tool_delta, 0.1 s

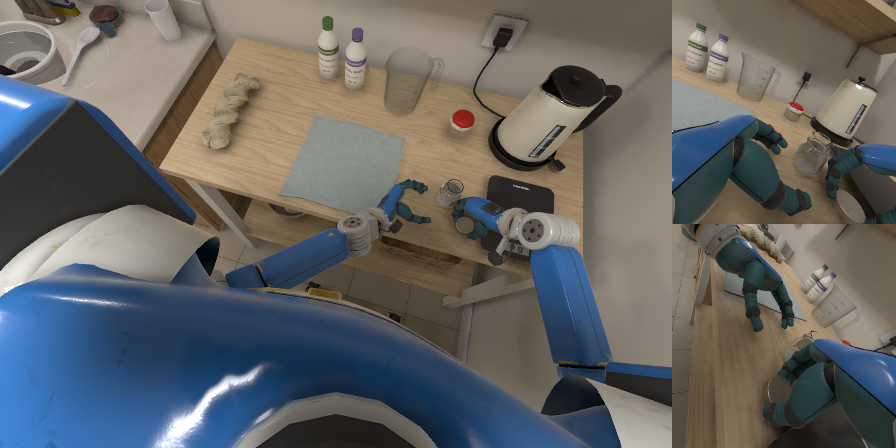R 324 694 266, 0 100 0, -41 0 91, 38, tips 15 20 124, 21 72 125, 4 73 125. L 222 673 315, 91 41 1, 2 0 -100, 70, tips 15 -4 124, 21 -89 126, 4 -89 125. Base. Camera 710, 0 93 36, 100 0 0

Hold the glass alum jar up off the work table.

R500499498500500500484t504534488i500479494m500489496 L500488499501500499501t500501500i500500500m500500500
